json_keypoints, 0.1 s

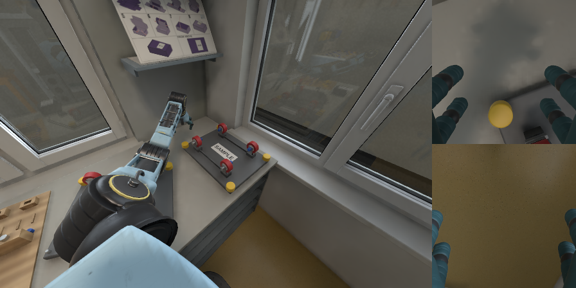R 173 -338 573, 1 0 -100, 99 16 0, 112, tips 19 -66 131, 19 66 131, -19 66 131, -19 -66 131. L 480 694 786, 18 36 -92, 90 -44 0, 76, tips 19 46 131, 19 -46 131, -19 -46 131, -19 46 131. Base. Head 44 41. Camera 113 59 1265, 54 53 -65, 70 -72 0
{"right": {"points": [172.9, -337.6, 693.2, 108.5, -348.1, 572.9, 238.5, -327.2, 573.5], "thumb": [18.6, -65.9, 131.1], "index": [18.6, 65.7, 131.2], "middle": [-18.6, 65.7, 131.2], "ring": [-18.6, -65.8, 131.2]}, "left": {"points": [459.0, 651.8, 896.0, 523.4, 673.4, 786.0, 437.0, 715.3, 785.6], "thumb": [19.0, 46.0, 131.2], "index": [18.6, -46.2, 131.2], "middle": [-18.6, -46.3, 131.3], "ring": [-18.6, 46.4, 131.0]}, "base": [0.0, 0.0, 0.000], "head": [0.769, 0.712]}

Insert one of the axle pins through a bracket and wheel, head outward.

{"right": {"points": [173.0, -337.5, 693.1, 108.5, -348.1, 572.8, 238.5, -327.1, 573.4], "thumb": [18.6, -65.8, 131.2], "ring": [-18.6, -65.7, 131.2]}, "left": {"points": [440.9, 647.8, 897.8, 495.7, 677.6, 789.1, 430.4, 709.2, 789.1], "thumb": [19.0, 33.7, 131.2], "index": [18.6, -34.1, 131.3], "middle": [-18.6, -34.7, 131.3], "ring": [-18.6, 33.7, 131.1]}, "base": [-0.1, 0.0, 0.000], "head": [0.766, 0.714]}
